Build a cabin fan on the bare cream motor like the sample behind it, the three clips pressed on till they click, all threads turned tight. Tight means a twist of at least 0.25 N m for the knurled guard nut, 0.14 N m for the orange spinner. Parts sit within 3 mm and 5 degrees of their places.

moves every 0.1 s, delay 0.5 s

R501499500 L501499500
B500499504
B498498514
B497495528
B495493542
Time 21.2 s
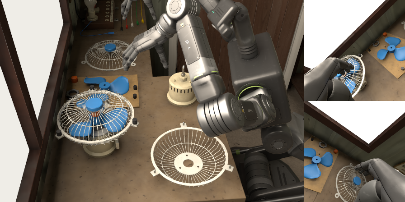C540 R488656558500600500400500510096t515488623i521606624m504606625r487607622l472604602e546647616 L495655474500600500600500490096t515512623i521394624m504394625r487393622l472396602e543652412

B494490554
B492489564
B492487572
B492486577
R501499501 B491485580
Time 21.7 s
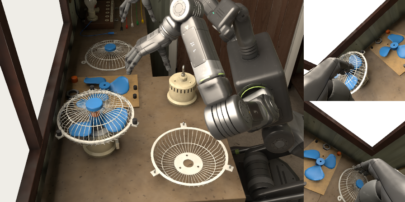C540 R487657552500600500400500505096t515488623i521606624m504606625r487607622l472604602e543647614 L498655469500600500600500495096t515512623i521394624m504394625r487393622l472396602e548652410

B491486578
B492487574
B493488570
L500499501 B493489561
B494491550
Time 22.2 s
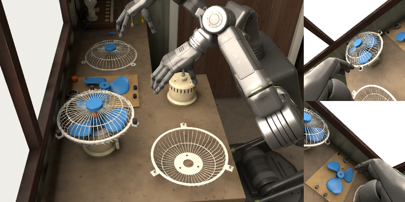C540 R487656525500600500402500480096t515488623i521606624m504606625r487607622l472604602e527647600 L518655447500600500598500520096t515512623i521394624m504394625r487393622l472396602e578652402

B496493537
B497496524
hold
hold
hold
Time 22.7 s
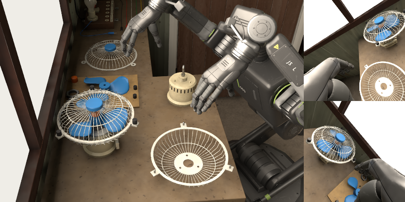C540 R493657498500600500410500457096t515488623i521606624m504606625r487607622l472604602e514647580 L543655430500600500590500543096t515512623i521394624m504394625r487393622l472396602e614652402

hold
hold
hold
R502495502 L502495502e495501499
R503487502500500501500e500495497 L503487503499500501500e489499497
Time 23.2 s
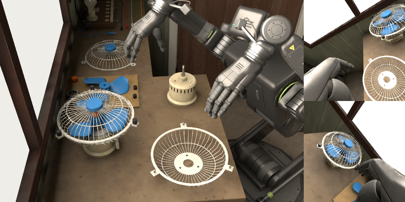C540 R496656492500600500412500452096t515488623i521606624m504606625r487607622l472604602e511647573 L549655428500600500588500548096t515512623i521394624m504394625r487393622l472396602e624652404

R504477503499500501500e501487497 L504477503e486494498
R504470503499500501500e503481497 L504471503e486488500
R503467503e506477496 L503468502e486485503
R501472501e506478496 L501472501500500500500e489484503
R499477500e506479498 L499477500e493484503
R499481500e505480500 L499480500e496485503
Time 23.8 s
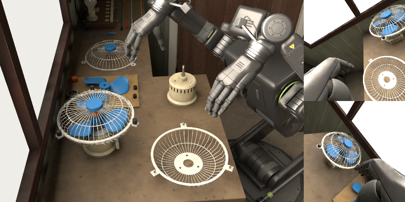C540 R496655493500600500412500452096t515488623i521606624m504606625r487607622l472604602e511646573 L549653428500600500588500548096t515512623i521394624m504394625r487393622l472396602e622652403

R499480500e506480500 L499480501e495485504
R499482501e505482500 L499481501e494487504
R499484500e504483499 L498483500e496488503
R498486500500500499500e503484499 L498486499500500499500e499487503
R498492499e501489499 L498492500e501489501
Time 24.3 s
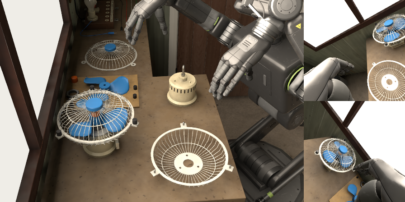C540 R497640493499600500412499452096t515488623i521606624m504606625r487607622l472604602e514635572 L551639428499600500588501548096t515512623i521394624m504394625r487393622l472396602e617644404

R498498500 L498498500
R499501500 L499500500500500500500
hold
hold
hold
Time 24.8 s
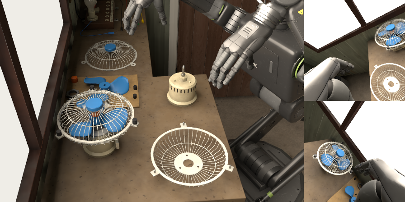C540 R496632493500600500412499452096t515488623i521606624m504606625r487607622l472604602e517625572 L550630428499600500588501548096t515512623i521394624m504394625r487393622l472396602e615637406

hold
R502499501
R502500499499500498500 L500499501
R504501496497499496500
R507502494494499494500e498503502
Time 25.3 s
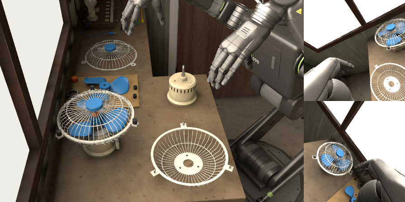C540 R495632492500600500412500452096t515488623i521606624m504606625r487607622l472604602e516624572 L549630427500600500588500548096t515512623i521394624m504394625r487393622l472396602e615636406

R511503492492499492500e498503505
R513503490490500489500e498503505
R517503487488500486500e497505505
R519503485486500483500e496507506
R523501484484500480500e495509507
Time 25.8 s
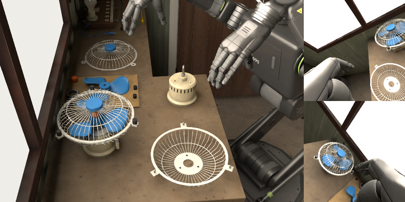C540 R496632491503600498413501451096t515488623i521606624m504606625r487607622l472604602e516625572 L549630427500600500588500548096t515512623i521394624m504394625r487393622l472396602e615636406

R526498484483501477500e495509508
R529494485483502473500e495510508
R531489486482503469500e495510510
R531484487482504464500e495512512
R530477489482505460500e495512512
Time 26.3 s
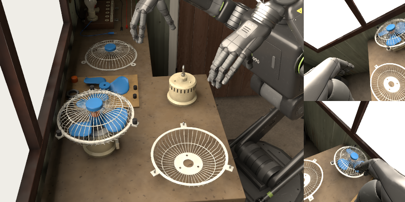C540 R504634484523595480414510450096t515488623i521606624m504606625r487607622l472604602e515627574 L549630428500600500588500548096t515512623i521394624m504394625r487393622l472396602e616636406

R526473492484506456500e495514513
R522466496485507452500e495514513
R515461499487507448500e496513513
R507458503488507444500e496514514
R496457506491507440500e496517515
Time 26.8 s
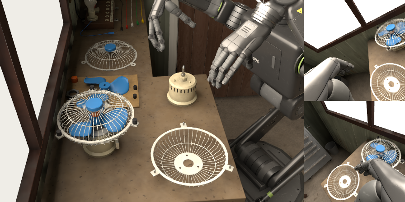C540 R520629475561564454423535446096t515488623i521606624m504606625r487607622l472604602e513631579 L549630428500600500588500548096t515512623i521394624m504394625r487393622l472396602e616636406

R485457509493507436500e497516516
R474460512495506433500e497516515
R464465514496504431500e498514516
R455471516497503427500e499514515
R449477516498501424500e500511514
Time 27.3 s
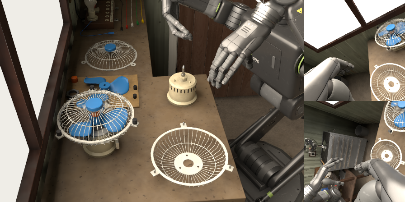C540 R529610472577487437463571440096t515488623i521606624m504606625r487607622l472604602e511638586 L549630428500600500588500548096t515512623i521394624m504394625r487393622l472396602e616636406

R450484517497498423500e501507513
R452494517497495422500e501508510
R458504515496494424500
R463512514495493425500
R470520513495493426500
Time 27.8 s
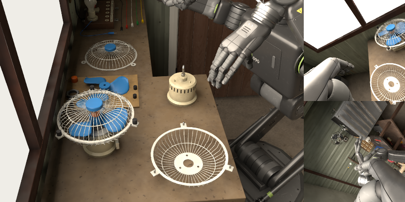C540 R512589477510424436544561434096t515488623i521606624m504606625r487607622l472604602e510645594 L549630428500600500588500548096t515512623i521394624m504394625r487393622l472396602e616636406

R477528513494493427500
R484535513494495428500
R489542514496499431500
R493545516499503437500e503501509
R496547521502508445500
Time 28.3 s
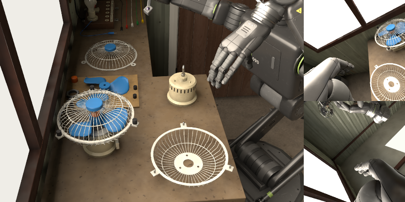C540 R486589485431466436572468438096t515488623i521606624m504606625r487607622l472604602e511647600 L549630428500600500588500548096t515512623i521394624m504394625r487393622l472396602e615636406

R496546526506512456500
R496546531511514466500
R495543535514515474500
R497541537516515479500
R500536538516514482500
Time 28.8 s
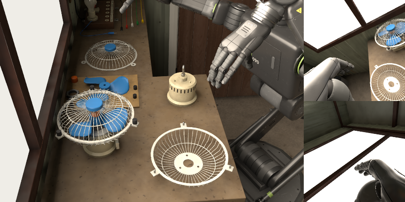C540 R478611491443546432494415447096t515488623i521606624m504606625r487607622l472604602e512649605 L549630428500600500588500548096t515512623i521394624m504394625r487393622l472396602e615636406

R503534538516513483500e503501508
R506529537514512485500e503503507
R508526535514511486500
R509523533513510488500
R509519530512508489500
